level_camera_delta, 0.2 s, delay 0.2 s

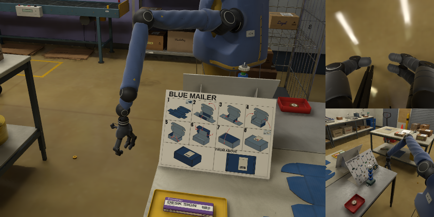R -191 1039 1451, 0 100 0, 51 0 86, 40, tips 0 -32 158, 15 30 160, -15 31 160. Base. Camera 1529, 1 47 88, 100 -2 0

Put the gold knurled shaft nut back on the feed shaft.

R501500501500500500501t500499500i500500500m500500500 B500491480
